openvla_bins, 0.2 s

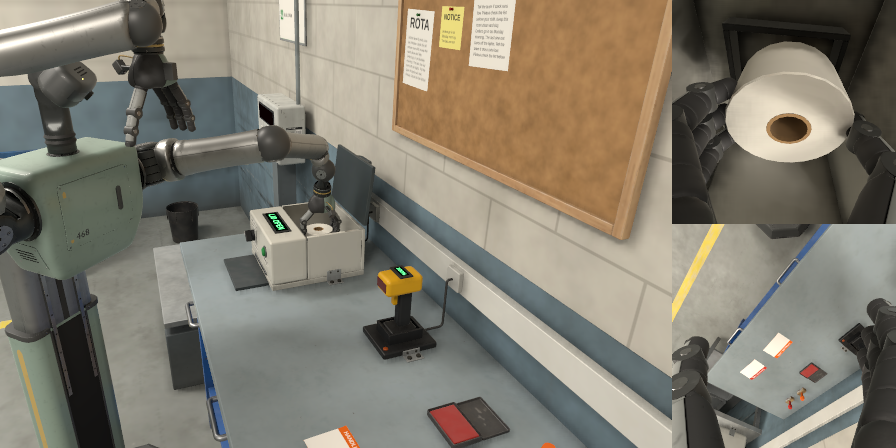R -353 -187 1034, -1 92 39, 41 -36 84, 126, tips 0 -75 145, 23 74 147, 0 74 147, -23 74 147. L -56 22 1803, -7 84 53, -93 14 -34, 92, tips 0 59 145, 23 -44 147, 0 -50 146, -23 -47 146. Camera 858, 1 -92 -40

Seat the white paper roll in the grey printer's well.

128 128 128 128 128 128 255 128 128 128 128 128 128 128 128 128 128 128 128 129 132 134 128 128 128 157 128 128 128 128 128 128 128 128 128 128 128 128
